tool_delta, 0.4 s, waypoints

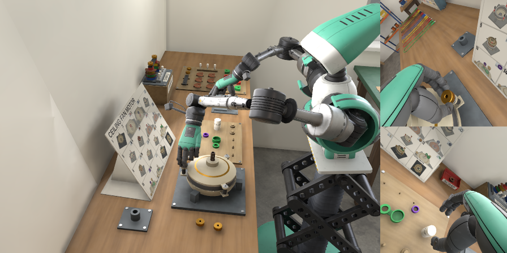R 168 775 1483, 0 100 -1, -100 0 10, 51, tips 15 14 124, 23 80 125, 6 80 125, -10 40 66, -22 39 60. L 5 821 1104, -1 100 -1, 23 1 97, 18, tips 15 -29 124, 24 -64 125, 6 -60 125, -10 -40 62, -21 -39 56. Base. Camera 926, 2 52 85, 100 -3 0

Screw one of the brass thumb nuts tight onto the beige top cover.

R500500500500500500499t500501500i500500500m500499500r500500499l500500500 L500500499499499601485t502484495i499509497m500507497r500499496l500499497 B500501500
